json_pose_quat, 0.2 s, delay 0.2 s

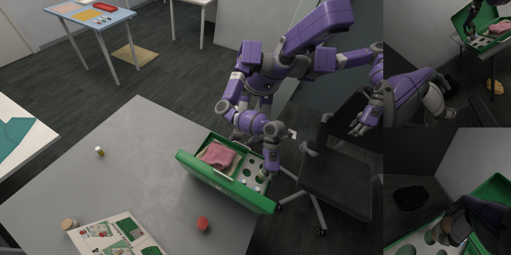R 643 -71 873, 0 0 -100, 100 10 0, 37, tips 14 19 125, 24 70 125, 6 71 125, -10 43 55. L 383 362 948, 0 0 -100, -94 34 0, 45, tips 15 -17 124, 24 -76 125, 7 -77 125, -10 -40 66. Base. Camera 1029 -385 1648, -61 -8 -79, -14 99 1
{"right": {"position": [0.643, -0.071, 0.873], "rotation": [0.000, -0.672, -0.741, 0.002], "gripper": 0.037, "thumb": [0.014, 0.019, 0.125], "index": [0.024, 0.070, 0.125], "middle": [0.006, 0.071, 0.125], "ring": [-0.010, 0.043, 0.055]}, "left": {"position": [0.383, 0.362, 0.948], "rotation": [0.001, 0.573, -0.819, 0.000], "gripper": 0.045, "thumb": [0.015, -0.017, 0.124], "index": [0.024, -0.076, 0.125], "middle": [0.007, -0.077, 0.125], "ring": [-0.010, -0.040, 0.066]}, "base": [0.000, 0.000, 0.000]}

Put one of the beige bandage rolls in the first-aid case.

{"right": {"position": [0.642, -0.071, 0.868], "rotation": [0.000, -0.672, -0.741, 0.001], "gripper": 0.022, "thumb": [0.016, 0.038, 0.121], "index": [0.022, 0.061, 0.123], "middle": [0.005, 0.061, 0.122]}, "left": {"middle": [0.007, -0.078, 0.125]}}
